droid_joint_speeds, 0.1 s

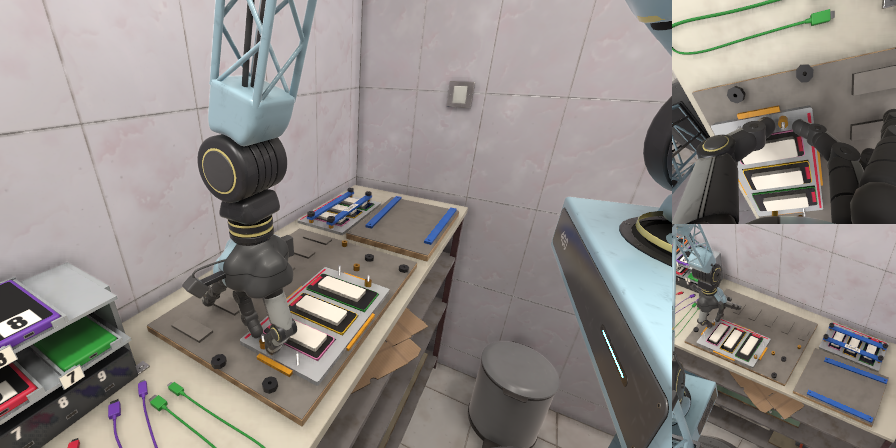R joints -15 37 -9 126 18 18 15, 568 68 51, 0 0 -100, 91 -41 0, 22, tips 0 -24 176, 30 125 157, 0 22 178, -30 121 160. Torso joints 481. Camera 309 418 447, 33 -84 -43, -93 -37 1

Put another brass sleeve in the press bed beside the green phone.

[0.03, -0.25, -0.10, 0.03, -0.13, 0.23, -0.08, 0.85, 0.000, 0.000, 0.000, 0.000, 0.000, 0.000, 0.000, 0.000, 0.000, 0.000, 0.000, 0.000, -0.001]
